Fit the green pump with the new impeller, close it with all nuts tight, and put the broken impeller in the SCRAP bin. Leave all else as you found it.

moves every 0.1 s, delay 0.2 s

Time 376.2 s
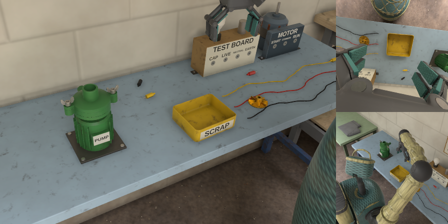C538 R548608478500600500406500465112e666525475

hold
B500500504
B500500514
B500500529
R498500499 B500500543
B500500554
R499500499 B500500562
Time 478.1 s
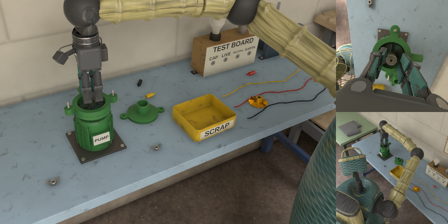C538 R454639447500600500467500594037e559596506

R500499499500551500500e503489497
R500499499500551500500
R500500500499551500500e503489497
R500500500499551500500
R500500500500552500500e503487495
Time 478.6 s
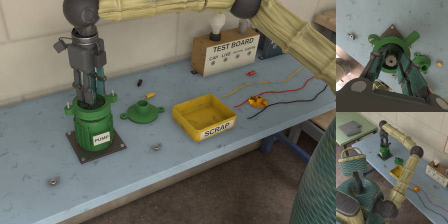C538 R454639447500600500556500583037e560590504

R500499499500553500500
R500500499500553500500e504486494
R500499500500553500500
R500500500500553500500e504485493
R500499499500553500500
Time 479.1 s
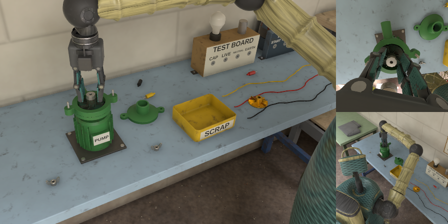C538 R454639447500600500600500498037e562583502

R501500500500553500500e504485492
R500499500500553500500
R500499500499553500500e505483489
R500498499500553500500
R500499499500553500500e504482487
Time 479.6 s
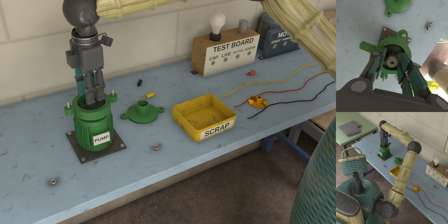C538 R454639447500600500551500414037e564574496

R500500499500553500500
R500500500500554500500e505482485
R501499500500555500500
R500499499500555500500e505482481
R500499499500556500500
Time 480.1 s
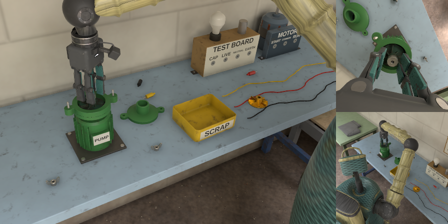C538 R454639447500600500454500411037e566563489

R500500500500556500500e504482478
R500500499500555501500
R500500500500555500500e504483474
R500499499500556500500
R500499499500556500500e503485471
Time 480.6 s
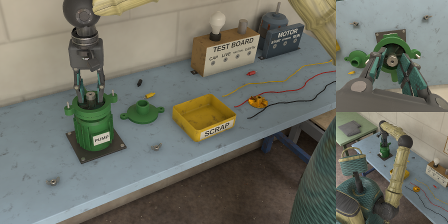C538 R454639447500600500400500498037e568553476

R501499499500556500500
R500500500500555500500e502488468
R500500500500555500500
R500500500500539500500
R500499500500516500500
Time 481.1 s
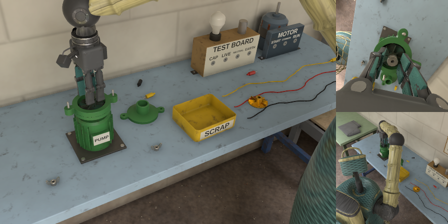C538 R454639447500600500449500586037e569545459

hold
hold
R500500499500499500474
hold
hold
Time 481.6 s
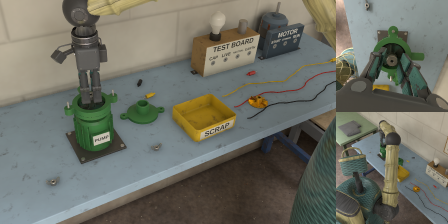C538 R454639447500600500472500596037e569543452

R501500499
hold
R501500499500483500500e500503513
R501500499500460500500
R501500499500447500500e499510534
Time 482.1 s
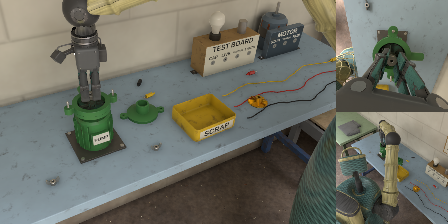C538 R454639447500600500469500595022e569543453

R501500499500444500500
R501500499500444500500e498515535
R501500499500444500500
R501500500499443500500e497518532
R501500500499443500500e497520531
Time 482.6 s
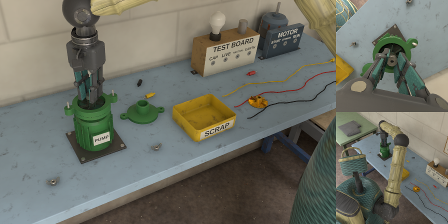C538 R454639447500600501403500526021e569549468

R501500500500443500500e496520528
R501500500500444499500
R501500500500444499500e495521524
R501500500500444500500
R501500500500444499500e496521520
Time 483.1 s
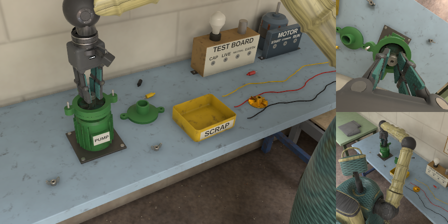C538 R454639447500600500431500428021e567558483

R501500501500446499500
R501500501500447500500e496520517
R501500501500446500500
R501500501500446500500e495520514
R501500501501447500500
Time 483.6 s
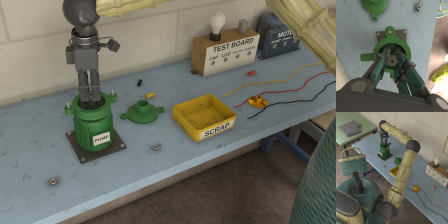C538 R454639447500600500527500404021e565569493

R501500501501447500500e495518511
R501500501501447500500
R501500501500446500500e495517509
R501500501501446500500e495518509
R501500502501447500500
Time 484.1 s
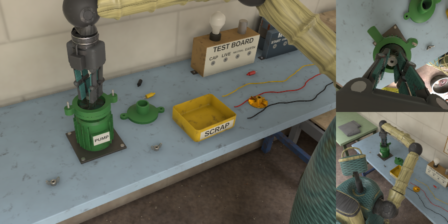C538 R454639446500600500596500472021e563579500

R501500502500448500500e496516507
R501500502501449500500
R501500502501449500500e496514505
R501500502501449500500
R501500502500449500500e497514505
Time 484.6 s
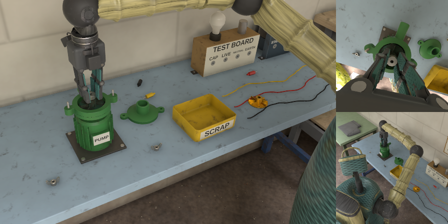C538 R454639446500600500576500565021e561587503

R501500502500449500500
R501500502501449500500e496513503
R501500502501449500500
R501500502501459500500e498510503
R501500502501479500500
